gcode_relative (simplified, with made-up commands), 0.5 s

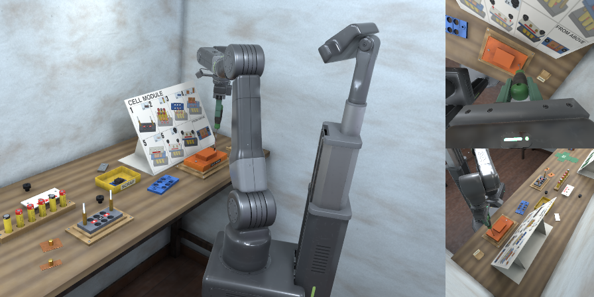R 262 -495 1030, 1 0 -100, 13 -99 0, 31. Base. Camera 15 1059 1587, 12 -90 -41, -98 -17 8

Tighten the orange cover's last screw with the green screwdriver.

G91 G1 X-1.5 Y-1.2 Z0.0 A0.1 B0.2 C-19.5 S21.5
